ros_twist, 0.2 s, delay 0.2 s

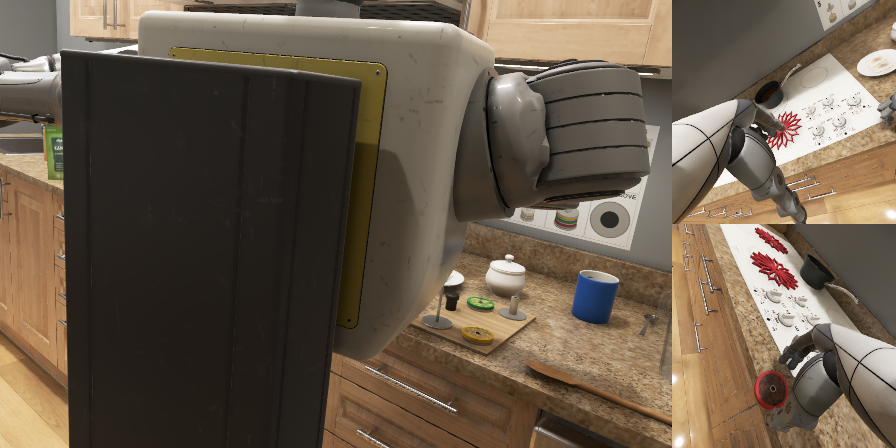R 527 213 34, 0 0 -100, 87 50 0, 67, tips 12 9 134, 26 92 136, 7 92 135, -11 43 71. L 488 466 277, 0 0 -100, -100 0 0, 104, tips 9 10 133, 25 -112 135, 6 -113 135, -11 -113 131. Base. Camera -424 -264 424, 87 43 -25, 46 -88 10

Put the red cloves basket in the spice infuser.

right_twist: {linear: {x: -0.004, y: 0.000, z: -0.045}, angular: {x: 0.00, y: 0.00, z: 0.00}}
right_gripper: {position: 0.067}
right_thumb: {thumb_x: 0.000, thumb_y: 0.000, thumb_z: 0.000}
right_index: {index_x: 0.000, index_y: 0.000, index_z: 0.000}
right_middle: {middle_x: 0.000, middle_y: 0.000, middle_z: 0.000}
right_ring: {ring_x: 0.000, ring_y: 0.000, ring_z: 0.000}
left_twist: {linear: {x: 0.000, y: 0.000, z: 0.000}, angular: {x: 0.00, y: 0.00, z: 0.00}}
left_gripper: {position: 0.104}
left_thumb: {thumb_x: 0.000, thumb_y: 0.000, thumb_z: 0.000}
left_index: {index_x: 0.000, index_y: 0.000, index_z: 0.000}
left_middle: {middle_x: 0.000, middle_y: 0.000, middle_z: 0.000}
left_ring: {ring_x: 0.000, ring_y: 0.000, ring_z: 0.000}
cmd_vel: {linear: {x: 0.000, y: 0.000}, angular: {z: 0.00}}
